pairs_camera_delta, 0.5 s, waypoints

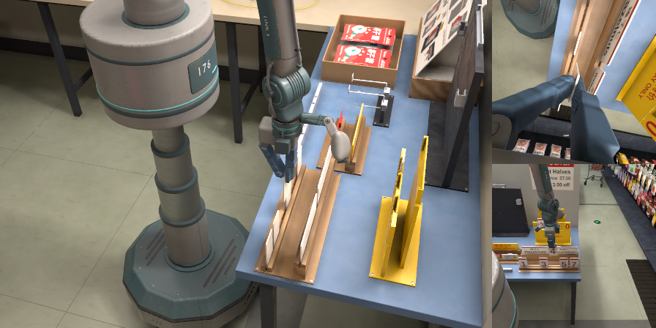R 95 25 1244, 5 74 67, 95 16 -25, 2. Base. Camera 1044, -4 -74 -67

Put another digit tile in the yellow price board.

position x=+98 y=-42 z=-56 rotation rx=+0.2 ry=-0.2 rz=+0.1 grip=-2 | base forward=+0 left=+0 turn_left=+0.0
